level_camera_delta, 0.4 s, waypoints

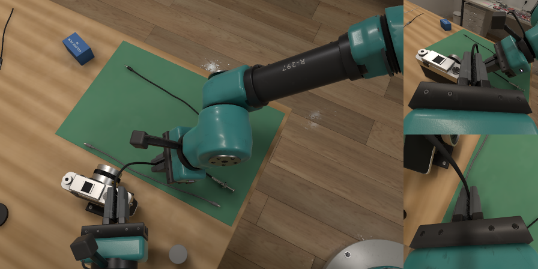R -77 666 204, -60 80 1, -12 -10 99, 3. L -139 578 123, -6 7 100, 100 0 6, 5. Camera 712, 0 93 38, 100 0 0

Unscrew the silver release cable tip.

R500500501500500500497 L500499501500453500495
